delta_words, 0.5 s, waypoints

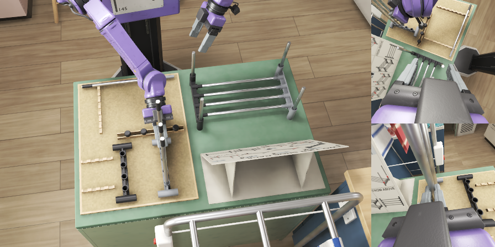R -68 1196 568, 17 51 -85, -98 0 -19, 11. L 52 1053 883, -40 86 -31, -34 17 92, 74. Base. Camera 1357, 1 88 47, 100 -1 0

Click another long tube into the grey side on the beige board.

R left 1 down 34 near 1 tipaway 0 close 11 L away 1 B500500500
